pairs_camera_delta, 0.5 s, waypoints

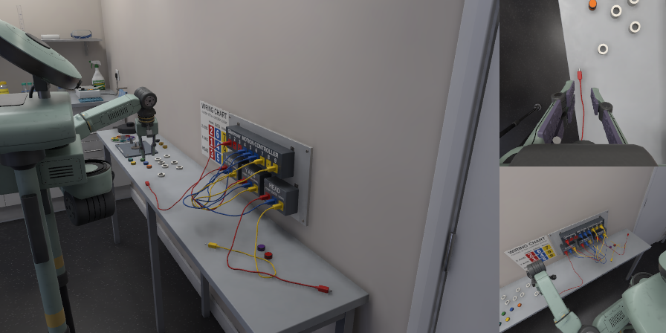R -427 -62 1684, -10 83 55, 93 -12 35, 28. Base. Camera 678, 1 -94 -34

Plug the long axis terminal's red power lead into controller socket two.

position x=-15 y=+87 z=+46 rotation rx=+0.3 ry=-3.7 rz=-1.1
